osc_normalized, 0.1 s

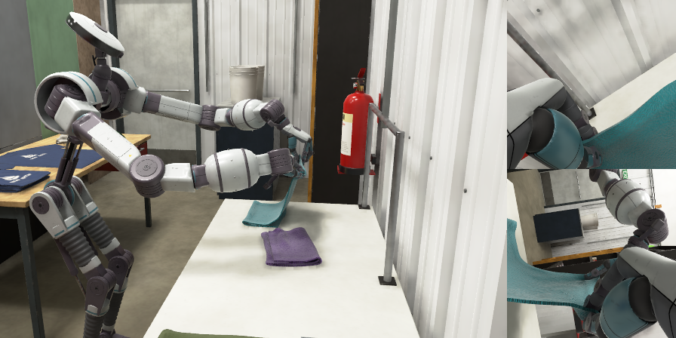R 934 -78 1019, 58 58 -57, -46 81 35, 0, tips 20 50 153, 31 64 155, 6 62 153. L 936 125 1021, 8 0 -100, -100 0 -8, 0, tips 21 -45 154, 30 -62 155, 7 -62 153. Base. Camera 986 -1808 1502, -13 96 -26, 99 13 0

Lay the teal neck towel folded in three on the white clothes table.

[0.045, 0.002, -0.053, 0.002, 0.032, -0.040, 1.00, 0.000, 0.000, 0.000, 0.000, 0.000, 0.000, 0.000, 0.000, 0.000, 0.047, -0.002, -0.059, -0.007, 0.015, 0.007, 1.00, 0.000, 0.000, 0.000, 0.000, 0.000, 0.000, 0.000, 0.000, 0.000, 0.000, 0.000, 0.000]
